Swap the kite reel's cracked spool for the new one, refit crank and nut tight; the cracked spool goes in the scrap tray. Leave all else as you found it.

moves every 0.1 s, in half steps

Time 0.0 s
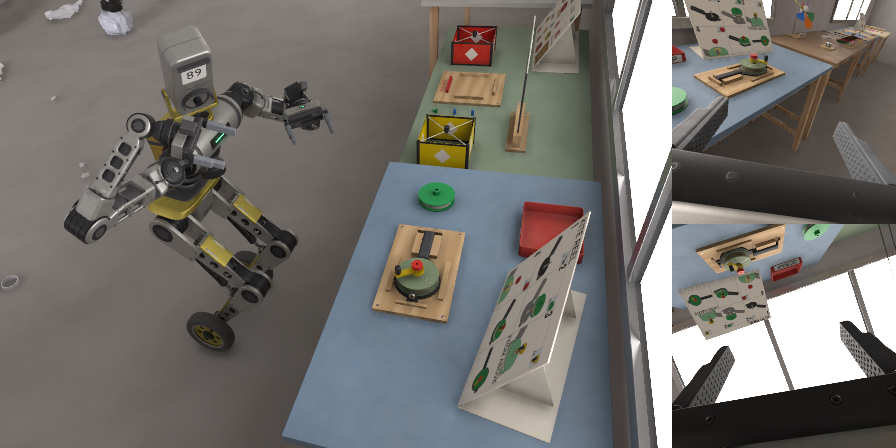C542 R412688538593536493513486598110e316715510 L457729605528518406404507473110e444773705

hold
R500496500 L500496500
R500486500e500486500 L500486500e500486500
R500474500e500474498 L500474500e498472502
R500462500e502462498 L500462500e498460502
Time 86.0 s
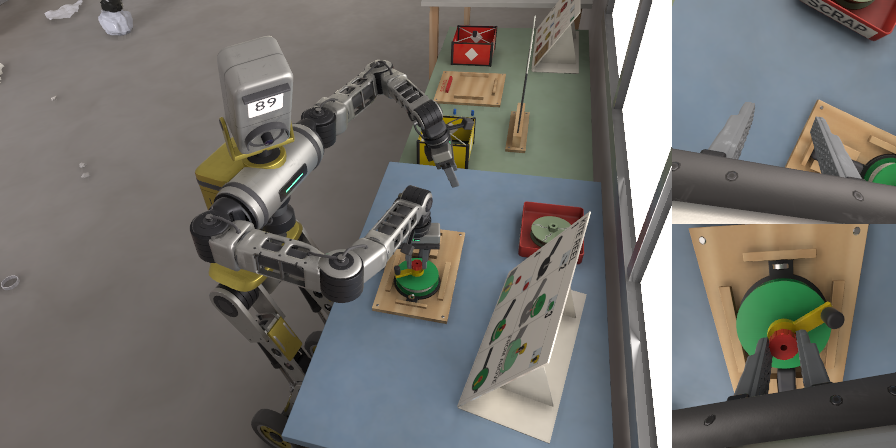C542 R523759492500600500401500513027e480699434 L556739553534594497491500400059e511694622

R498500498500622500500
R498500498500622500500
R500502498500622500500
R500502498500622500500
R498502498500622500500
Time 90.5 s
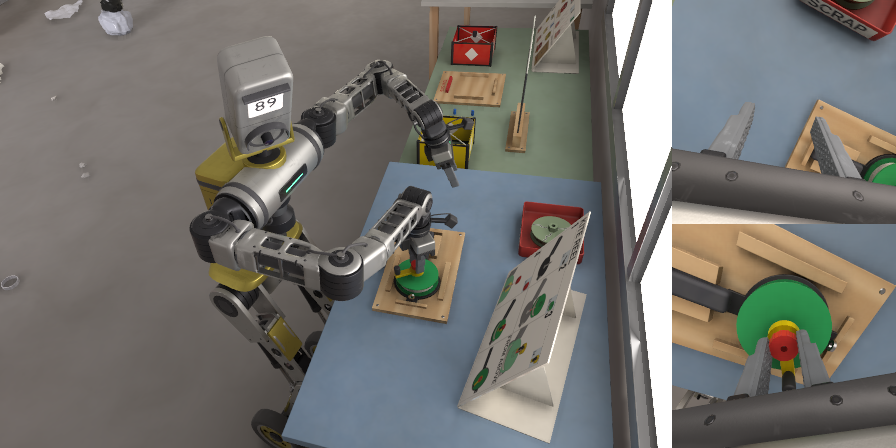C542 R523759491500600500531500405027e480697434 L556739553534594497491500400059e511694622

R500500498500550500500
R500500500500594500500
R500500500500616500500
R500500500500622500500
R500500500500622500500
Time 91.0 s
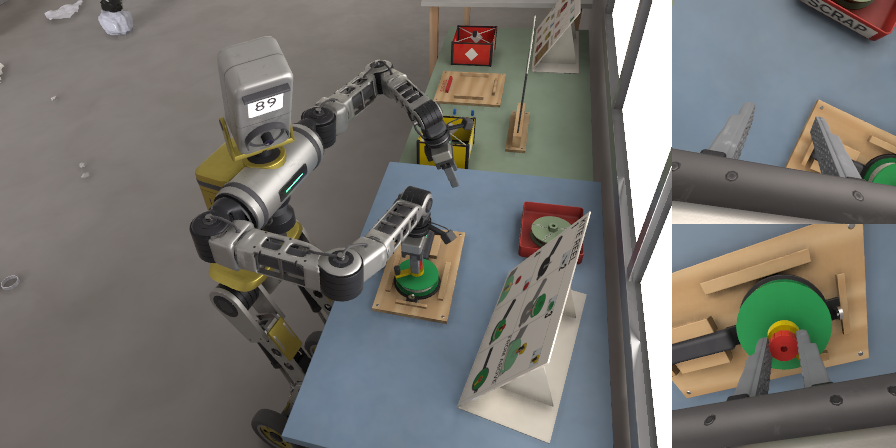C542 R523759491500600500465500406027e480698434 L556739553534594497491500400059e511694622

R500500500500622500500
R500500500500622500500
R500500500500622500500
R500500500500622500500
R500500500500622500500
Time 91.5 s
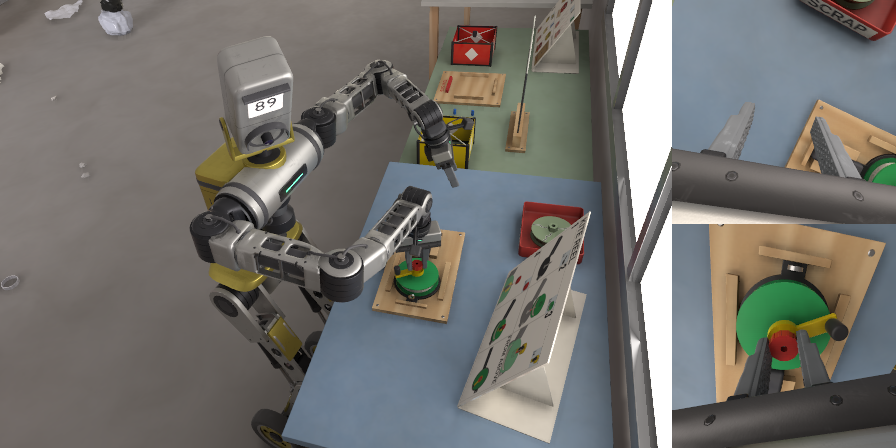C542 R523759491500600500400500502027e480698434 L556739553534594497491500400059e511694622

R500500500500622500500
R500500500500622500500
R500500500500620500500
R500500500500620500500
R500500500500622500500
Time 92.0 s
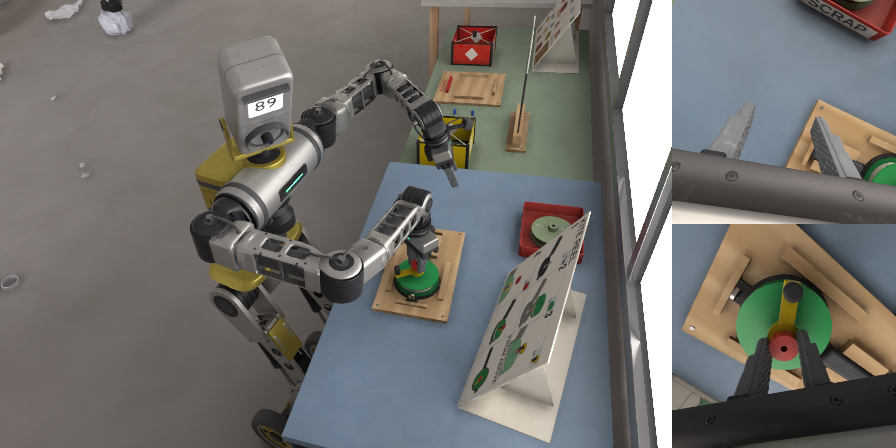C542 R523759491500600500457500590027e480699434 L556739553534594497491500400059e511694622

R500500500500622500500
R500500500500622500500
R500500500500622500500e498516500
R500500500500622500500
R500500500500622500500
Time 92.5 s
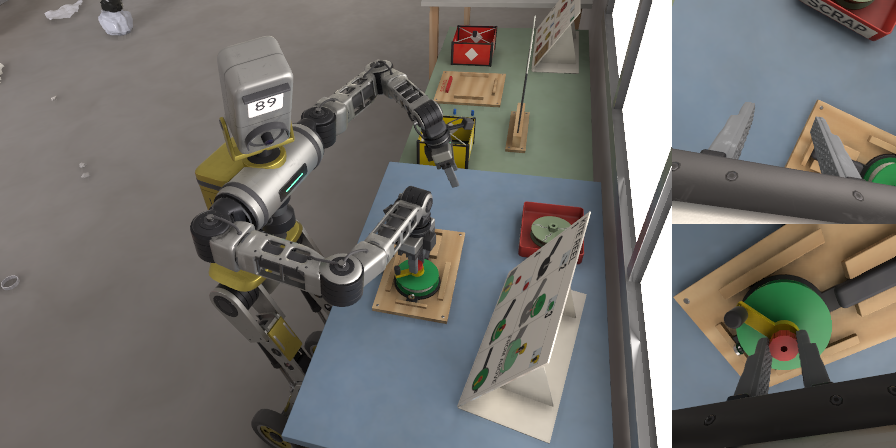C542 R523759491500600500563500578027e479702434 L556739553534594497491500400059e511694622

R500500500500622500500
R500500498500622500500
R500500498500622500500
R498500498500614500500
R498500498500572500500
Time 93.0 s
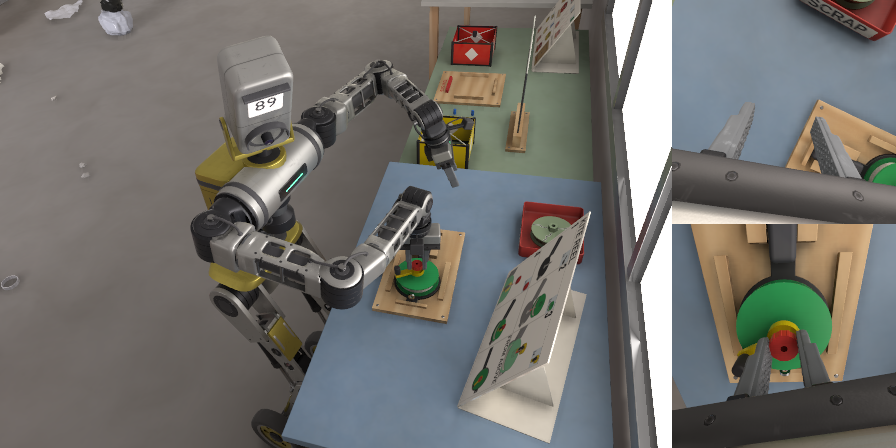C542 R523759492500600500598500480027e479704434 L556739553534594497491500400059e510694622

R500500498500528500500
hold
hold
R498500500500498500510
hold
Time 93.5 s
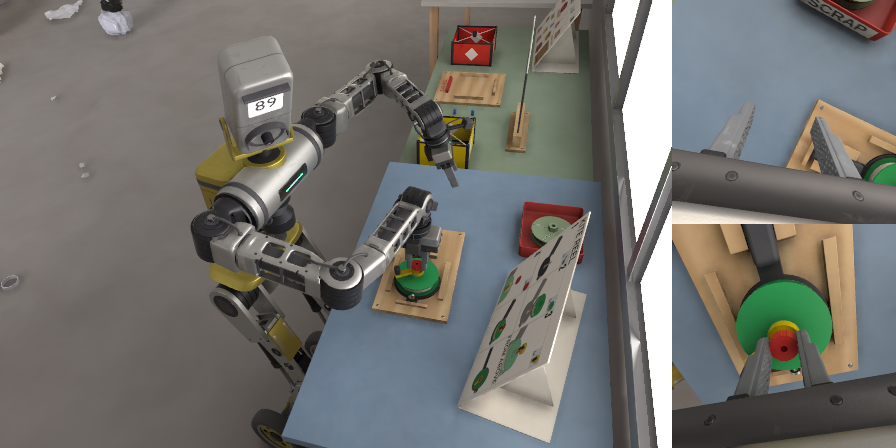C542 R523759491500600500595500468037e479705434 L556739553534594497491500400059e511694622

R500500500
hold
R500500500500492500500
R500500500500450500500
R500500500500406500500
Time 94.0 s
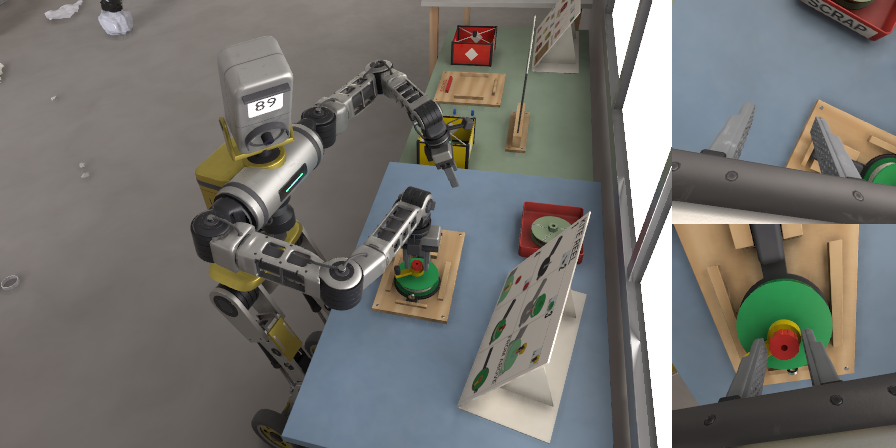C542 R522759491500600500598500482037e479704433 L556739553534594497491500400059e511694622

R500500500500384500500
R500500500500378500500
R500500500500378500500
R500500500500378498500
R500500500500378498500
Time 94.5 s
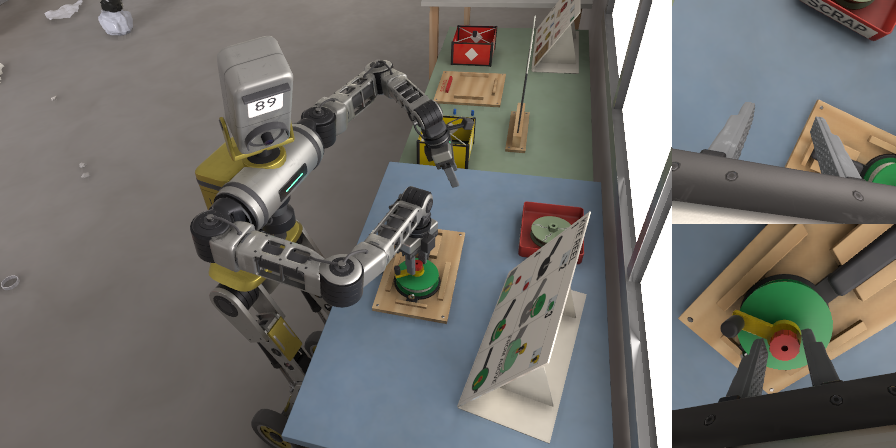C542 R523759491500600500561500579037e479702433 L556739553534594497491500400059e511694622

R500500500500378500500
R500500500500378500500
R500500500500378500500
R500500500500380500500
R500500500500380500500
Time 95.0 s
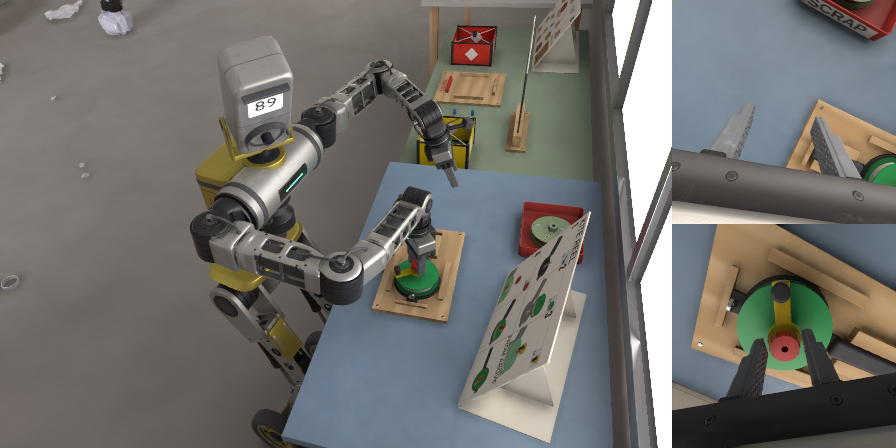C542 R522759491500600500456500590037e480700433 L556739553534594497491500400059e511694622

R500500500500378500500
R500498500500378500500
R500498500500378500500
R500500500500378500500
R500502500500378500500
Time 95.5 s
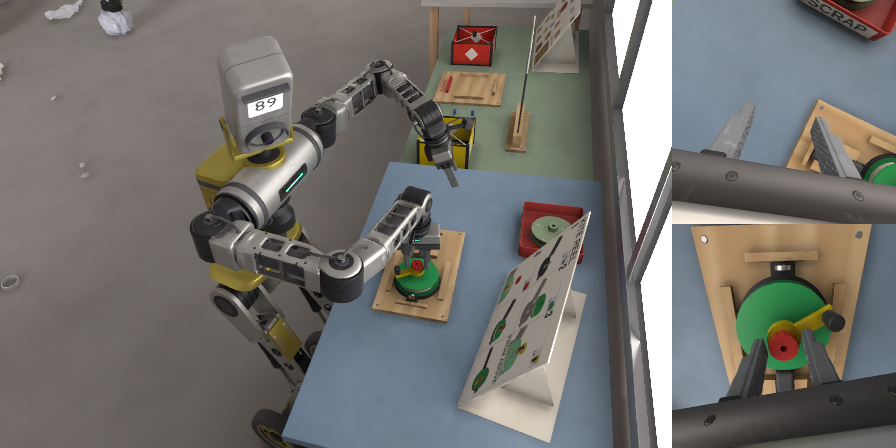C542 R523759491500600500400500499037e480699434 L556739553534594497491500400059e511694622

R500500500500380500500
R500500500500380500500
R500500500500378500500
R500500500500378500500
R500500500500378500500
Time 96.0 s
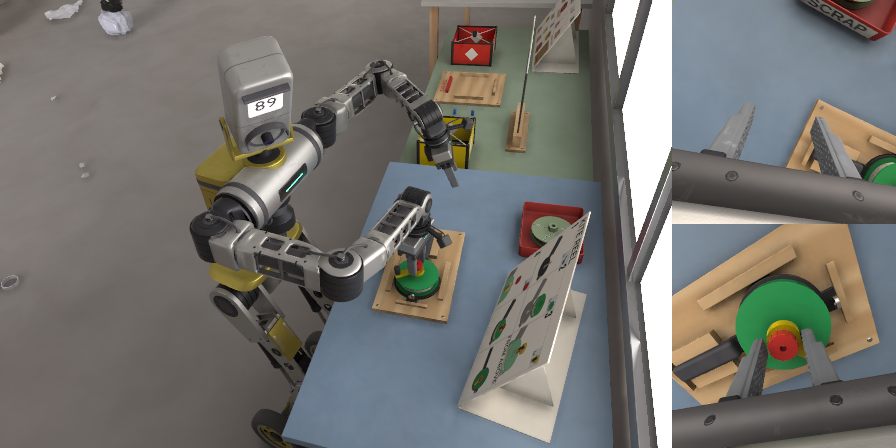C542 R522759491500600500456500410037e480698433 L556739553534594497491500400059e511694622

R500500500500378500500
R500500500500386500463
R500500500500428500500
hold
R500500500500496500500
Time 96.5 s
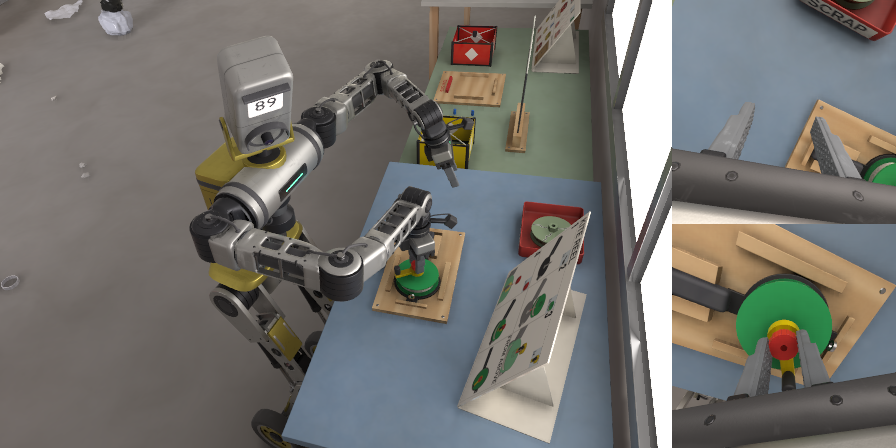C542 R522759491500600500531500405027e480697433 L556739553534594497491500400059e511694622

R500500500500508500500
R500500500500550500500
R500500500500594500500
R500500500500616500500
R500500500500622500500
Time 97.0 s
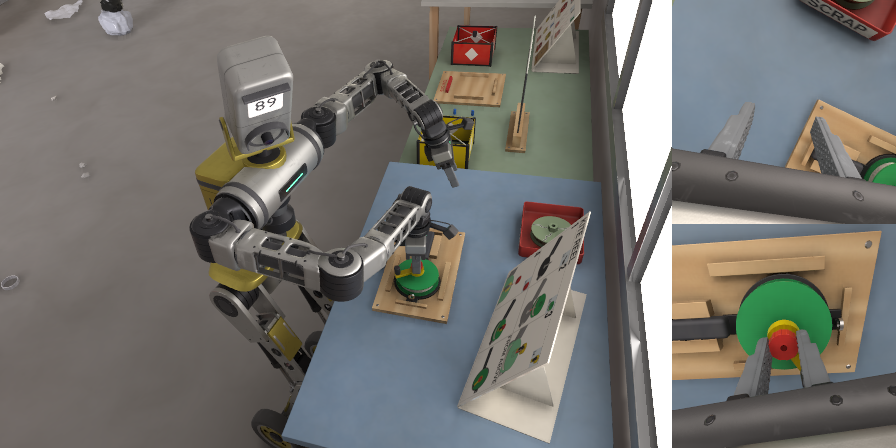C542 R522759491500600500475500403027e480698433 L556739553534594497491500400059e511694622

R500500498500622500500
R500500498500622500500
R500500498500622500500
R500500498500622500500
R500500498500622500500
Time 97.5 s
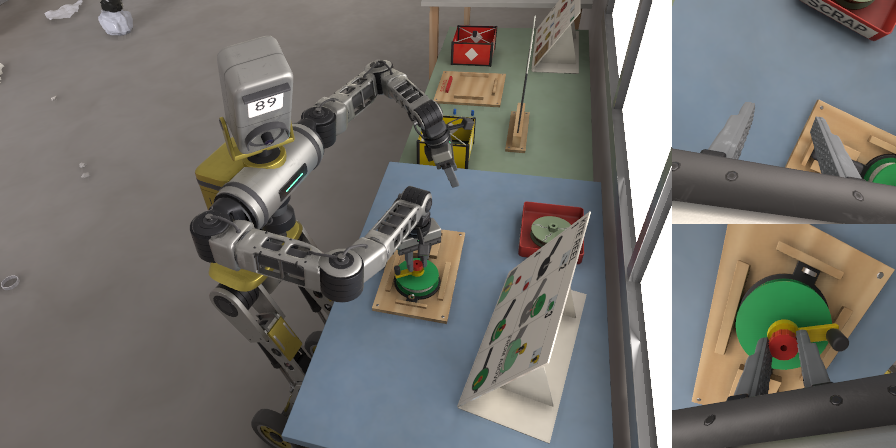C542 R523759492500600500402500480027e480699434 L556739553534594497491500400059e511694622

R500500498500622500500
R500500498500622500500
R498500498500622500500
R498500498500622500500
R500500498500622500500
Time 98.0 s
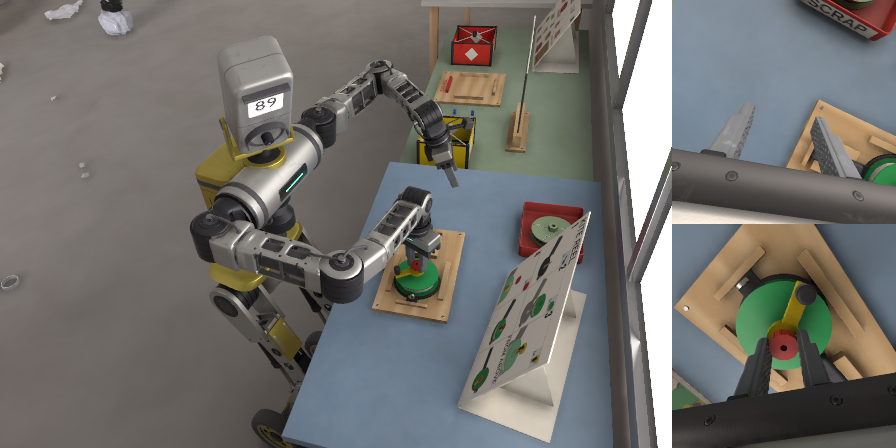C542 R523759492500600500430500572027e480700434 L556739553534594497491500400059e511694622

R500500498500622500500
R498500498500622500500
R498500500500622500500
R500500500500622500500
R500500500500622500500
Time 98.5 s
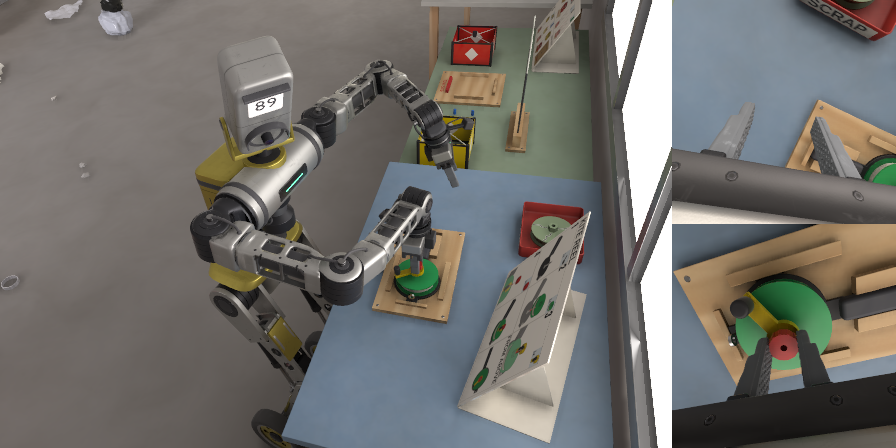C542 R523759491500600500544500590027e480701434 L556739553534594497491500400059e511694622

R500500500500622500500
R500500500500620500500
R500500500500620500500
R500500500500622500500
R500500500500614500510
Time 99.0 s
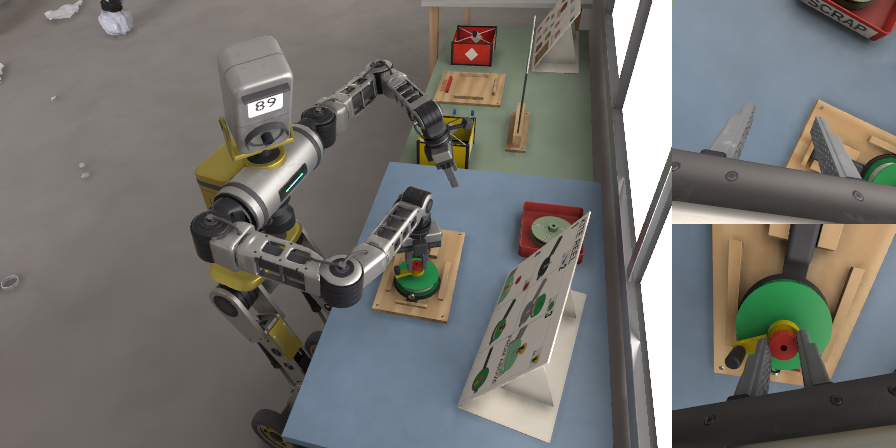C542 R523760491500600500600500500027e479703434 L556739553534594497491500400059e511694622

R500500500500572500500
R500500500500528500500
hold
R500500500500492500500
R500500500500452500500
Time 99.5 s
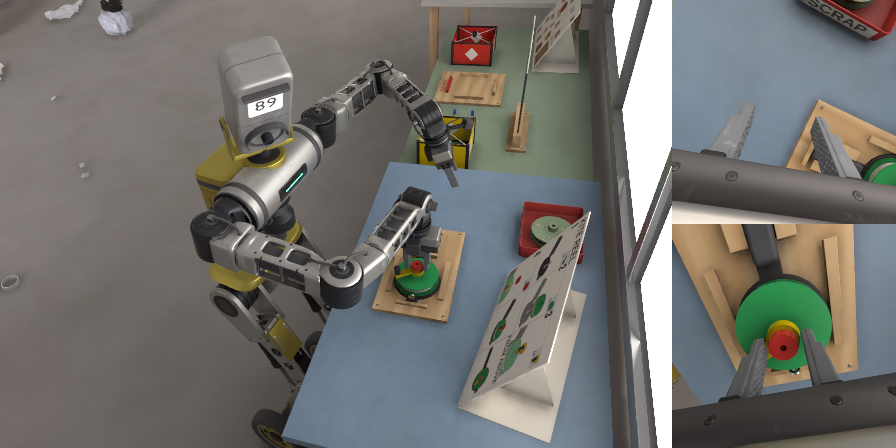C542 R523760491500600500595500470037e479703434 L556739553534594497491500400059e511694622

R500500500500410500500
R500500500500388500500
R500500500500384500500
R500500500500384500500
R500500500500384500500
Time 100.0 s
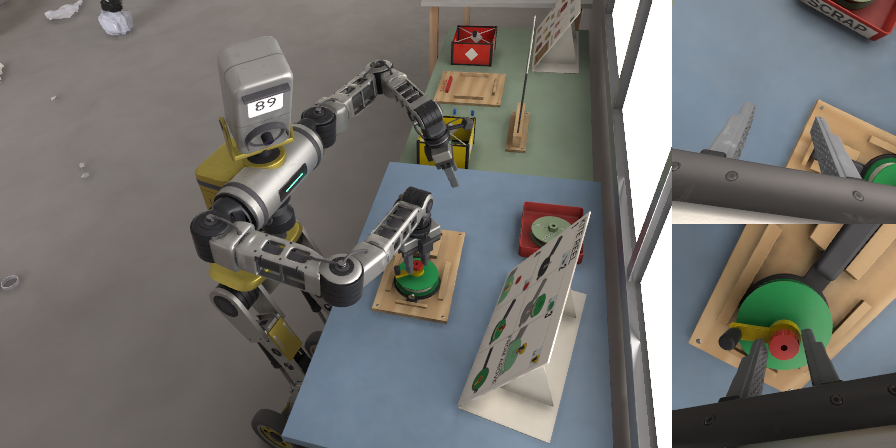C542 R523760491500600500586500552037e479702434 L556739553534594497491500400059e511694622

R500500500500384500500
R500500500500384500500
R500500500500384500500
R500500500500384498500
R500500500502384498500
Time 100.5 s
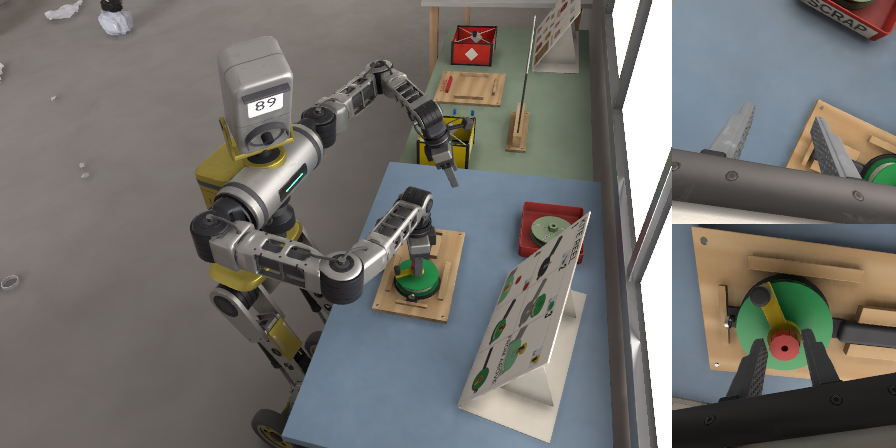C542 R523760491500600500486500599037e480700434 L556739553534594497491500400059e511694622

R500500500500386500500
R500500500500386500500
R500500500500384500500
R500500500500384500500
R500500500500384500500
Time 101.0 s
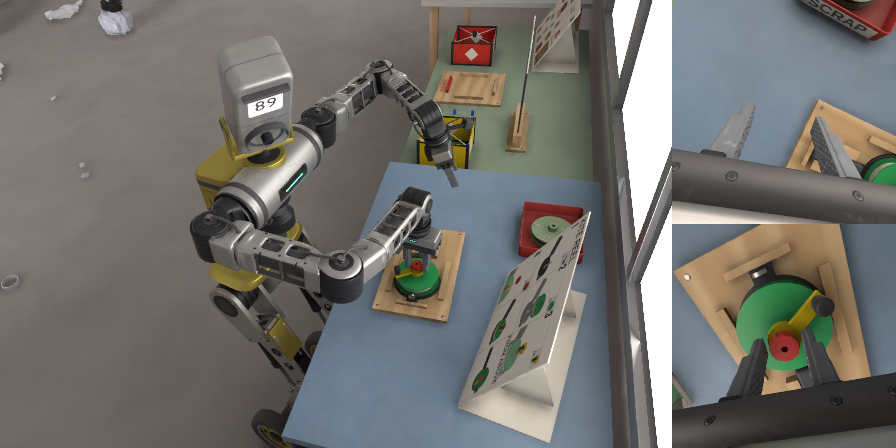C542 R523760491500600500407500536037e480699433 L556739553534594497491500400059e511694622

R500500500500384500500
R500500500500384500500
R500500500500384500500
R500500500500384500500
R500500500500384500500
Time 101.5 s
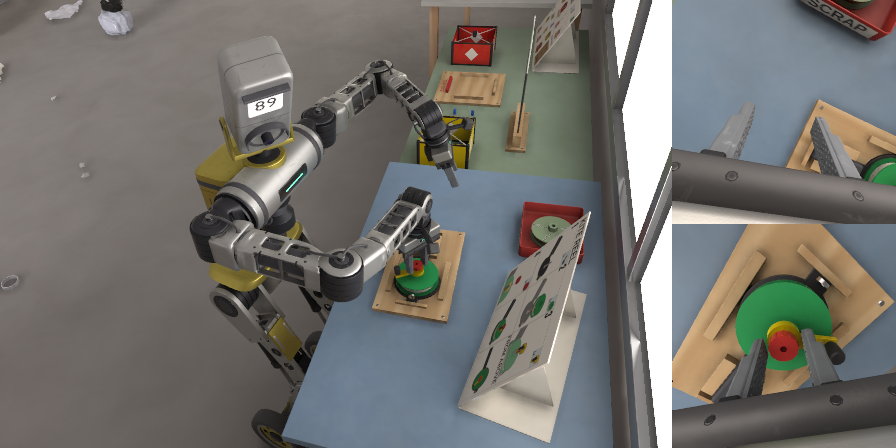C542 R523760491500600500423500436037e480698434 L556739553534594497491500400059e511694622

R500500500500384500500
R500500500500384500500
R500500500500392500500
R500500500500432500500
hold
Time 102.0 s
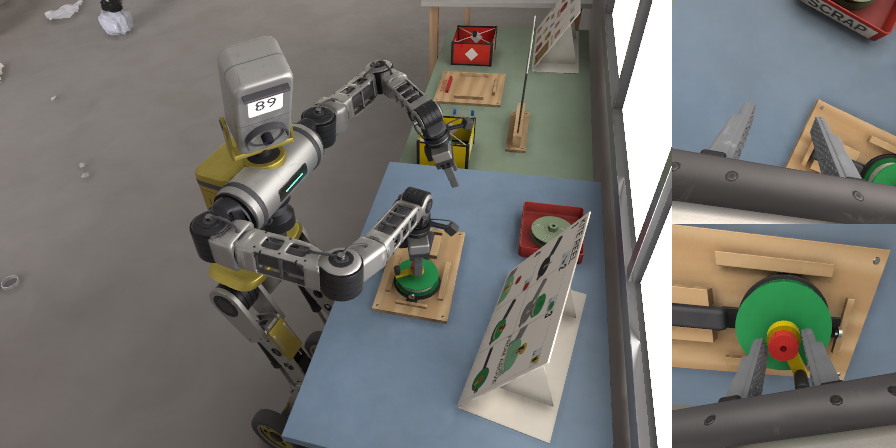C542 R523760491500600500505500400037e480698434 L556739553534594497491500400059e511694622

R500500500500496500500
hold
hold
R500500500500502500463
hold
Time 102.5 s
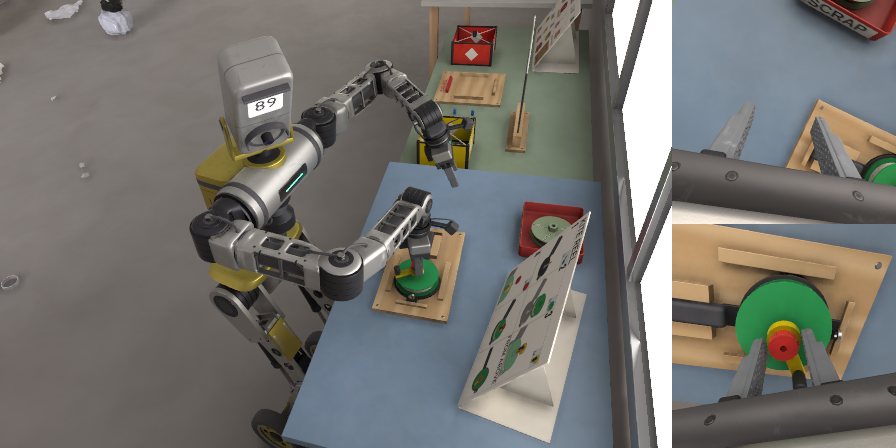C542 R523760491500600500506500400028e480697434 L556739553534594497491500400059e511694622

hold
hold
R500500500500506500500
R500500500500546500500
R500500500500588500500
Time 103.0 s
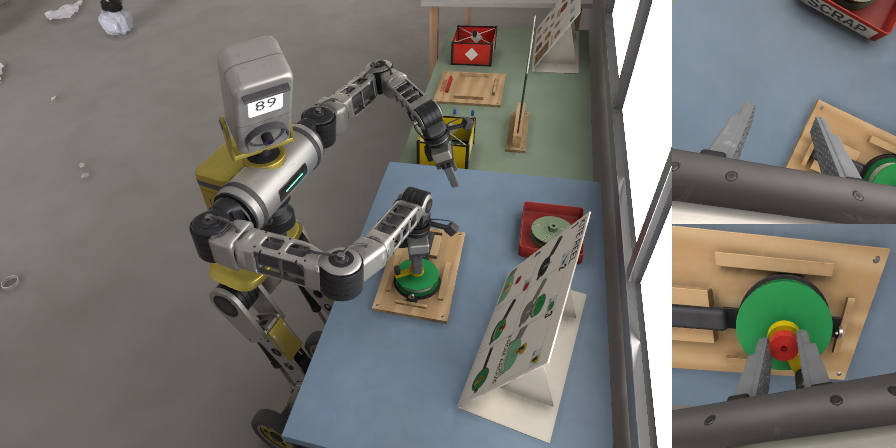C542 R523760491500600500493500400027e480698434 L556739553534594497491500400059e511694622

R500500500500608500500
R500500500500612500500
R500500500500614500500
R500500500500614500500
R500500500500614500500
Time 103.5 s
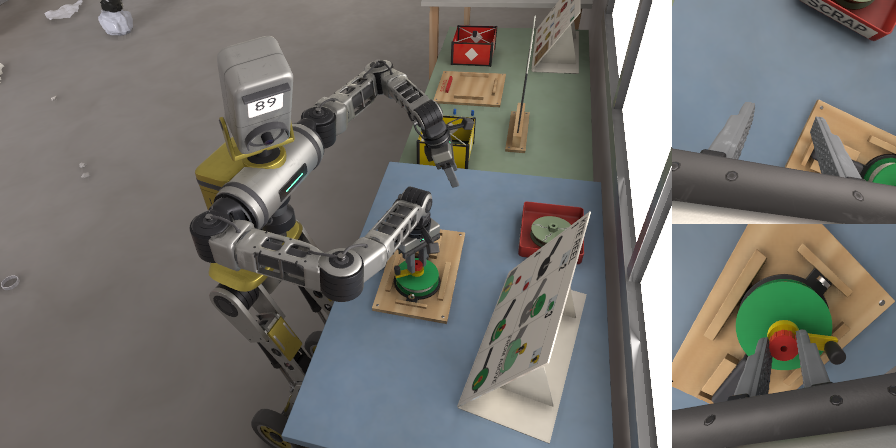C542 R523760491500600500417500445027e480698434 L556739553534594497491500400059e511694622

R500500500500612500500
R500500500500612500500
R500500500500614500500
R500500500500614500500
R500500500500614500500
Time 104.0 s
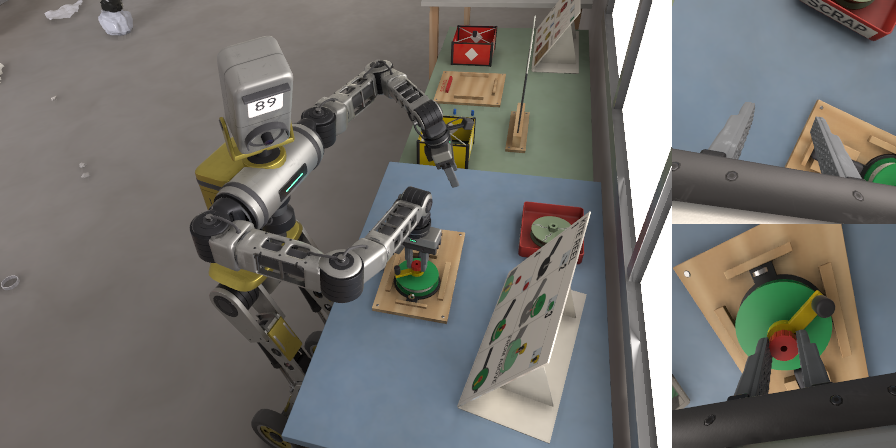C542 R523760491500600500415500553027e480699434 L556739553534594497491500400059e511694622

R500500500500614500500
R500500500500612500500
R500500500500612500500
R500500500500614500500
R500500500500614500500
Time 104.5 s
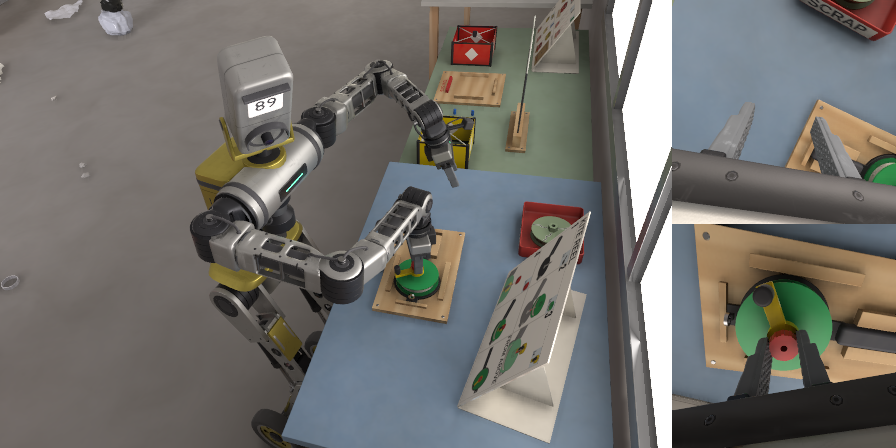C542 R523760491500600500492500600027e480700434 L556739553534594497491500400059e511694622

R500500500500614500500
R500500500500612500500
R500500500500612500500
R500500500500614500500
R500500498500616500500
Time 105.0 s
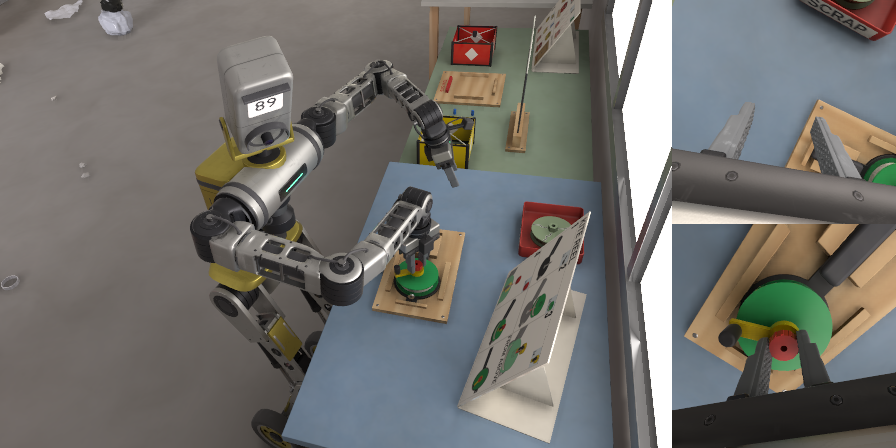C542 R523760491500600500587500550028e480701434 L556739553534594497491500400059e511694622

R500500500500616500500
R500500500500608500500e498514500
R500500500500570500500
R500500500500528500500
hold
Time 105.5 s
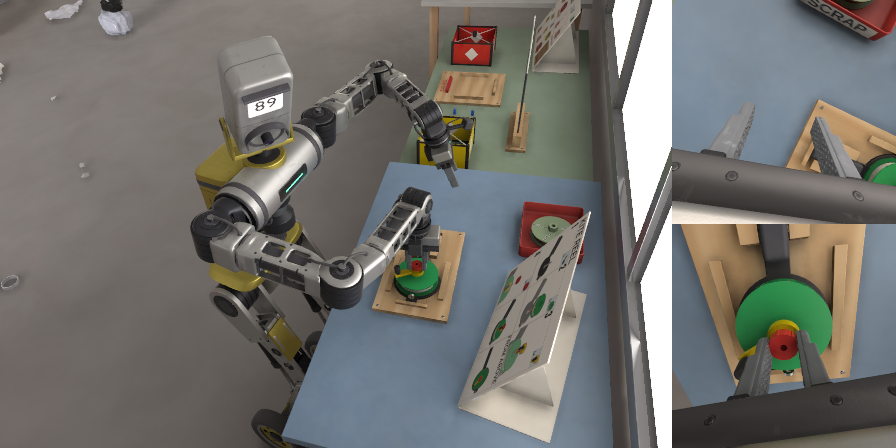C542 R522760491500600500598500480027e479704434 L556739553534594497491500400059e511694622

hold
R500500500500502500516
hold
R500500500500500500500
hold
R500496500
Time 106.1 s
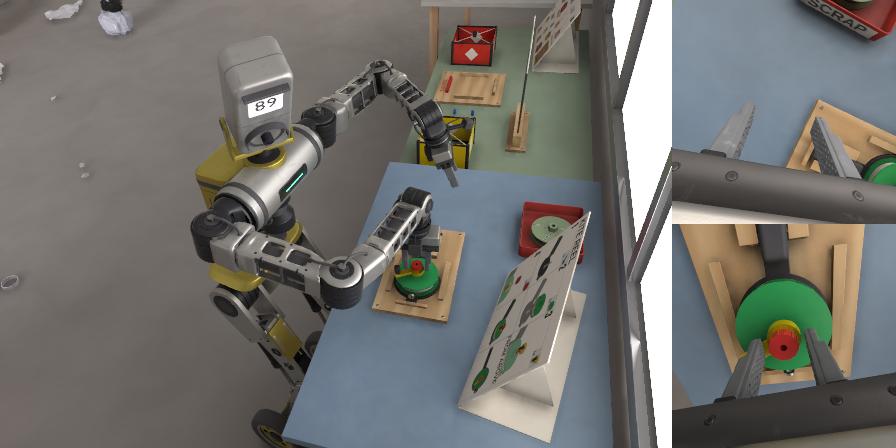C542 R522760491500600500598500480043e479704434 L556739553534594497491500400059e511694622

R500476500
R498454496500498498503
R495438471499484492500
R491434441496466485506
R487446408492448479500
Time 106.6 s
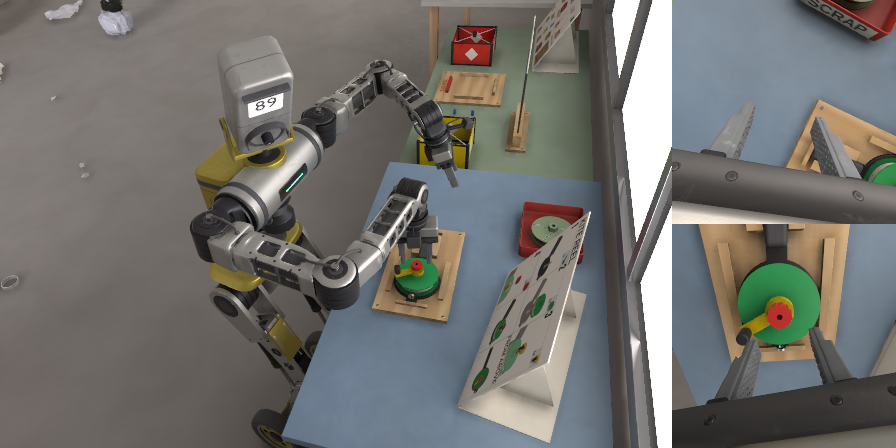C542 R522750487504600500599496488052e476697427 L556739553534594497491500400059e511694622

R483464387489434473506
R480474379485430470500
R481478387481436474503
R486482412482450480500
R491488441487466486500
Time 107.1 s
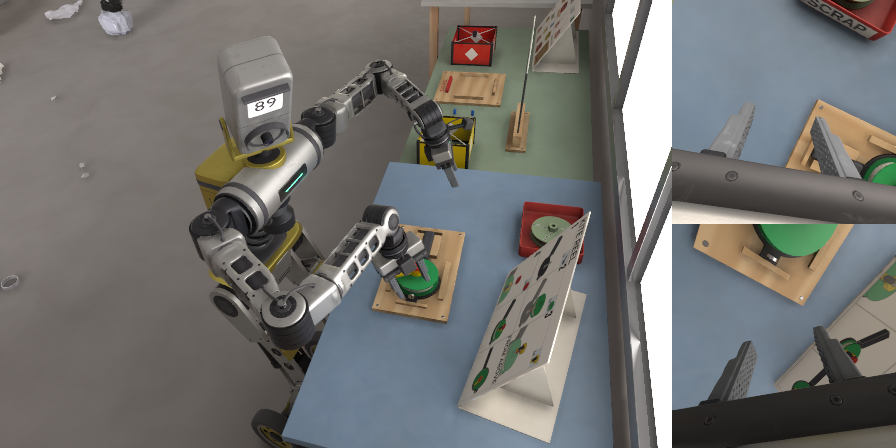C542 R517740457531595497584474548061e454693403 L556739553534594497491500400059e510694622

R495494471493482493500
hold
hold
hold
hold
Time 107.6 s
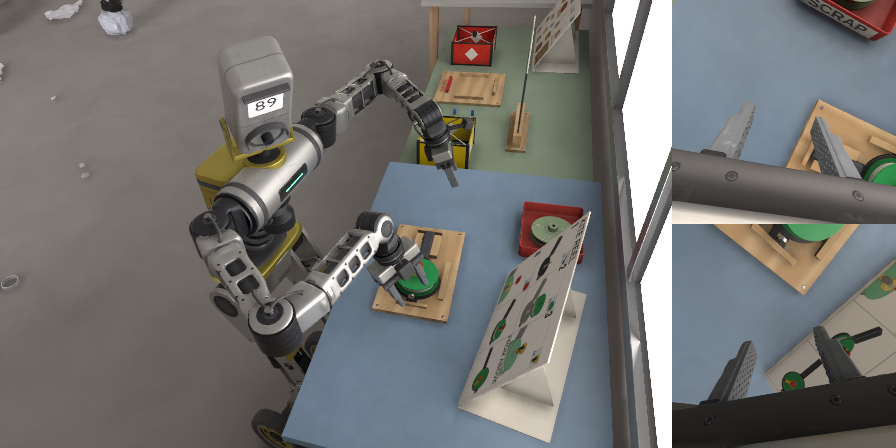C542 R516739453534594496579474555061e451693401 L556739553534594497491500400059e511694622

hold
hold
hold
hold
hold
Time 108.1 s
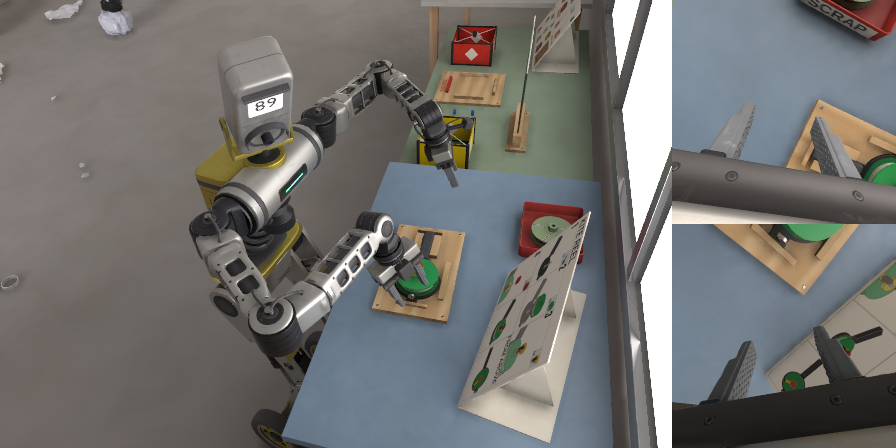C542 R516739453534594496579474555061e451693401 L556739553534594497491500400059e511694622

hold
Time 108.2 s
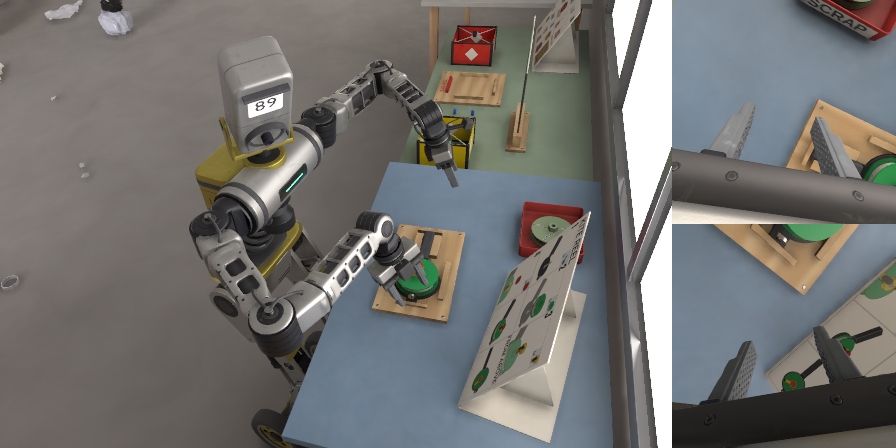C542 R516739453534594496579474555061e451693401 L556739553534594497491500400059e511694622

hold
hold
hold
hold
hold
hold
R500500498
done
